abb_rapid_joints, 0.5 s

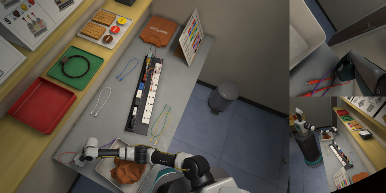R joints 38 30 54 50 -62 -73, 600 -469 27, 24 -25 -94, 72 69 0, 0, tips 15 39 123, 16 54 124, 7 45 63, -10 43 56, -22 41 51. Torso joints 385. Base. Camera 283 -177 1352, -16 -42 -89, -95 32 2
MoveAbsJ [38.5,29.8,53.8,49.6,-61.9,-73.1], vmax, fine, tool0;
g_MoveTo 0.0;
Set_thumb [15.4,39.4,123.5];
Set_index [16.5,53.5,124.4];
Set_middle [6.8,45.1,62.6];
Set_ring [-9.9,42.8,55.8];
Set_little [-21.7,41.5,50.9];
Set_torso [385.2];
Set_base [0.0,0.0,0.0];

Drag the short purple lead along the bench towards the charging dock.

MoveAbsJ [36.1,32.8,61.8,50.7,-66.1,-68.4], vmax, fine, tool0;
Set_thumb [15.5,42.6,122.5];
Set_index [16.5,51.3,123.4];
Set_middle [6.8,44.0,65.1];
Set_ring [-9.9,41.6,58.3];
Set_little [-20.9,40.5,52.7];
Set_base [0.1,0.1,0.0];
